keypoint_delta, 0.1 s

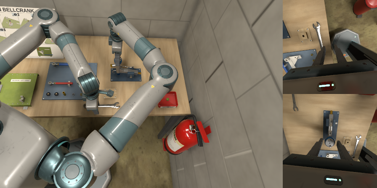R -51 825 647, -1 100 0, -2 0 -100, 62. L -148 892 364, 0 100 0, 6 0 -100, 38. Base. Camera 993, 9 88 46, 99 -10 0

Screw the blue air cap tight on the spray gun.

R503472498501501500501501500 L500500500 B500500500
